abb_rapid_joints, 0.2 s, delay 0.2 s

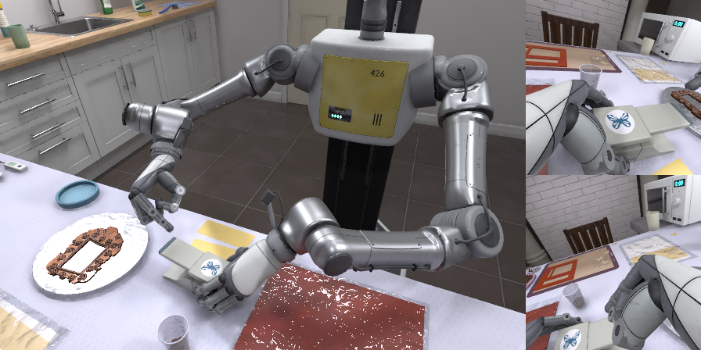R joints 32 58 -11 109 -127 63 -99, 670 -251 131, 36 65 -67, 88 -48 0, 0, tips 23 48 87, 19 52 134, 7 47 80, -11 43 71. L joints 54 19 -39 80 -132 51 -117, 683 -152 35, -6 -73 -68, -100 8 0, 66, tips 12 -10 134, 25 -91 135, 6 -92 135, -11 -92 131. Torso joints 549. Camera 1027 129 586, -74 -35 -57, -41 91 -3
T_ROB_R: MoveAbsJ [31.6,58.2,-10.8,109.1,-127.0,62.7,-99.3], vmax, fine, tool0;
T_ROB_R: g_MoveTo 0.0;
T_ROB_R: Set_thumb [22.5,47.6,86.6];
T_ROB_R: Set_index [18.6,51.8,134.4];
T_ROB_R: Set_middle [6.8,47.2,80.3];
T_ROB_R: Set_ring [-10.9,43.2,71.3];
T_ROB_L: MoveAbsJ [53.7,19.2,-38.7,80.4,-132.0,50.8,-117.3], vmax, fine, tool0;
T_ROB_L: g_MoveTo 65.5;
T_ROB_L: Set_thumb [11.9,-9.9,133.7];
T_ROB_L: Set_index [24.7,-91.4,135.3];
T_ROB_L: Set_middle [6.3,-91.7,135.3];
T_ROB_L: Set_ring [-11.2,-92.1,131.3];
Set_torso [548.6];

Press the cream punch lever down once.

T_ROB_R: MoveAbsJ [29.9,57.3,-10.7,109.1,-128.2,61.6,-99.9], vmax, fine, tool0;
T_ROB_R: g_MoveTo 0.6;
T_ROB_R: Set_thumb [23.0,47.5,86.4];
T_ROB_R: Set_index [18.1,51.6,135.0];
T_ROB_R: Set_middle [7.1,47.0,81.1];
T_ROB_R: Set_ring [-10.8,43.4,70.9];
T_ROB_L: g_MoveTo 47.7;
T_ROB_L: Set_thumb [12.5,-23.2,132.8];
T_ROB_L: Set_index [24.3,-84.0,134.9];
T_ROB_L: Set_middle [6.3,-86.8,135.3];
T_ROB_L: Set_ring [-11.1,-88.3,131.3];
